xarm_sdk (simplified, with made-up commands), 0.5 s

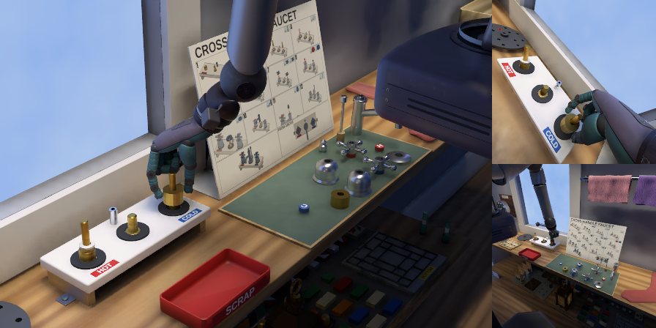R 529 184 90, -4 8 -100, 83 56 1, 16, tips -3 26 125, 32 68 126, 6 45 69, -10 41 62, -22 41 56. Base. Camera -370 872 734, 64 -61 -47, -69 -73 1
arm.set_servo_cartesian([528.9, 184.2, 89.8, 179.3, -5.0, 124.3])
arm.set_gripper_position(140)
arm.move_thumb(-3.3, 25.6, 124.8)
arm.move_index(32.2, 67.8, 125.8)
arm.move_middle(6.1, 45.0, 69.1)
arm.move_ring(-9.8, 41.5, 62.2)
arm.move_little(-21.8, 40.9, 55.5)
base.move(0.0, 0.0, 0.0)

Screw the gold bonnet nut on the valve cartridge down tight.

arm.set_servo_cartesian([528.9, 184.3, 89.8, 179.3, -5.0, 124.3])
arm.set_gripper_position(0)
arm.move_thumb(5.2, 38.4, 124.3)
arm.move_index(27.4, 54.6, 123.2)
arm.move_middle(6.1, 45.0, 68.3)
arm.move_ring(-9.9, 41.5, 62.4)
arm.move_little(-21.5, 40.9, 55.5)
base.move(0.0, -0.1, 0.0)
